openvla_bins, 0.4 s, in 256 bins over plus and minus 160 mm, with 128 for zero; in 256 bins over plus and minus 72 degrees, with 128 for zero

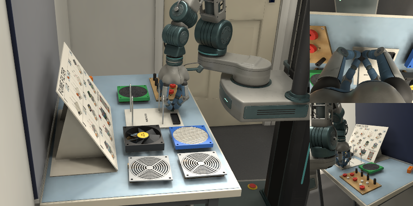R 65 4 1505, -2 90 43, -58 35 -74, 14, tips 0 -16 156, 16 0 156, 0 17 157, -16 0 156. Base. Camera 696, 1 -90 -44

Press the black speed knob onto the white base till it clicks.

128 136 132 128 128 128 1 128 128 128 128 129 128 128 128 127 128 128 128 128 128 128
